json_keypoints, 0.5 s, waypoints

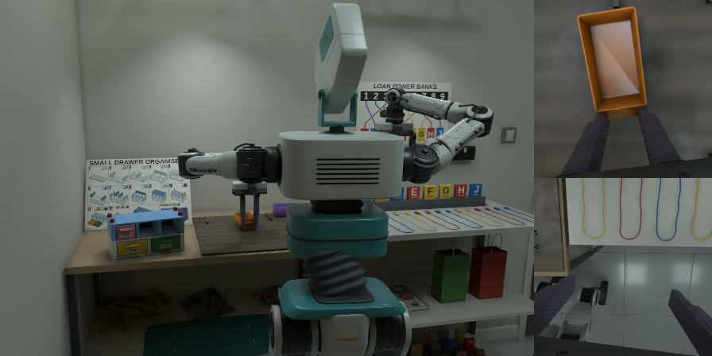R 420 -300 1138, 0 0 -100, 0 -100 0, 128. L 518 222 905, 0 0 -100, 22 -97 0, 39. Base. Camera -1219 321 1416, 98 -9 -19, -9 -100 1
{"right": {"points": [419.5, -300.3, 1258.2, 419.6, -226.2, 1138.2, 419.5, -374.2, 1138.2]}, "left": {"points": [518.0, 221.9, 1024.6, 524.6, 193.3, 904.6, 511.5, 250.6, 904.6]}, "base": [0.0, 0.0, 0.000]}

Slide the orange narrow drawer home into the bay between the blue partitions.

{"left": {"points": [490.8, 242.0, 1081.7, 497.8, 218.4, 961.7, 485.7, 265.9, 961.7]}, "base": [0.2, 0.0, 0.000]}
